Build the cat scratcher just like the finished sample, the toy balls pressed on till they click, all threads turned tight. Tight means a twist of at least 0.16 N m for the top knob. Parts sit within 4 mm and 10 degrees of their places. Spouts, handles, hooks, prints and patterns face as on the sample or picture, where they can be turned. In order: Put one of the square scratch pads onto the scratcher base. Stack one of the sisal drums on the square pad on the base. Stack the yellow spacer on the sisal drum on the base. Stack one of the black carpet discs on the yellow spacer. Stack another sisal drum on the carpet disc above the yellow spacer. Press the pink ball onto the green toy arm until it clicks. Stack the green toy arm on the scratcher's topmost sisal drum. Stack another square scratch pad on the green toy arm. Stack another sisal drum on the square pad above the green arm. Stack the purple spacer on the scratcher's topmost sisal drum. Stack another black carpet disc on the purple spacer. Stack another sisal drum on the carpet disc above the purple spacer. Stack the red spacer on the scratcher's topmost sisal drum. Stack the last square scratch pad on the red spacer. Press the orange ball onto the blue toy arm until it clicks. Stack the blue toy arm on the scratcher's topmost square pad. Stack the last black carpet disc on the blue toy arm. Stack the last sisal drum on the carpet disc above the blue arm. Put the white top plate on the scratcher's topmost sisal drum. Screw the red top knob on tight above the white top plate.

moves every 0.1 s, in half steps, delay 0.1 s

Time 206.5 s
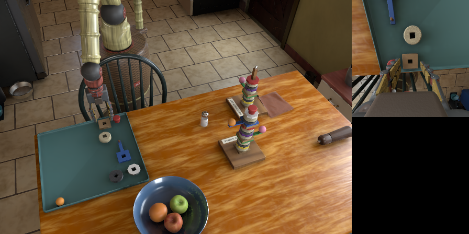C547 R418767497500600500405500470061e420615561

R499528501
R500526503
R500522503500500500460
R500518503500500500460
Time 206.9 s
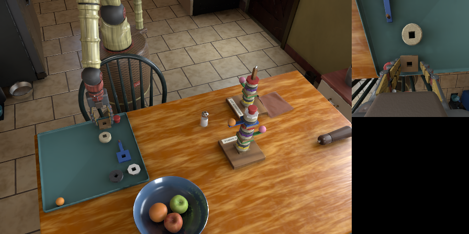C547 R417773497500600500405500470061e419618558

R500510503500500500460
R500502503
R500498503499500501460
R501498501500500500490
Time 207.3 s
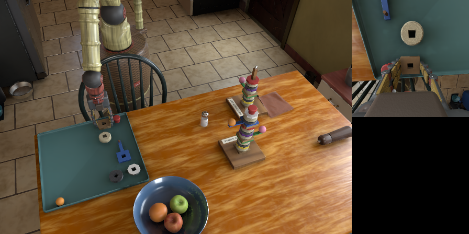C547 R417776497500600500405500470056e419620556

R500498503500500500490
R500498503499500499490
hold
hold
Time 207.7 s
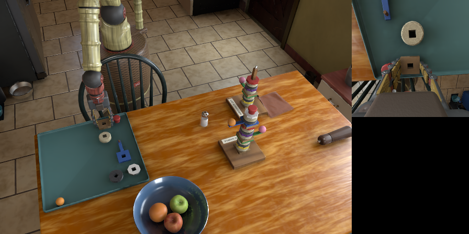C547 R417776497500600500405500470055e419620556

hold
R500498503500500500500
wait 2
R500486503
R500470503
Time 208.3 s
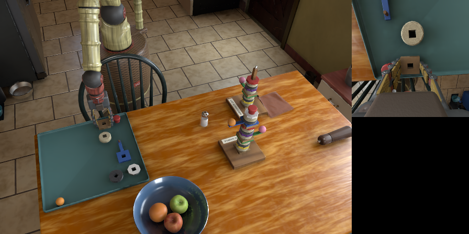C547 R417775497500600500405500470055e419620556

R501442501
R506422503
R523408504
R541406508
